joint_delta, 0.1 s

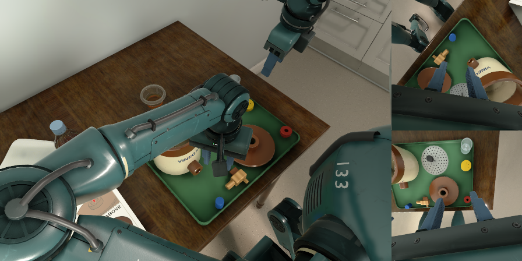R joints 142 40 -121 120 -63 74 -124, 387 -150 261, 17 2 -98, 18 -98 1, 50. L joints 121 33 -109 128 110 -74 29, 317 90 173, 1 0 -100, 86 51 1, 37. Torso joints 298. Base. Camera 123 305 707, 44 -36 -82, -65 -76 -2

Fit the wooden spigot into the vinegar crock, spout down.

R499500499500500499500500 L434441478508415544418491 T501
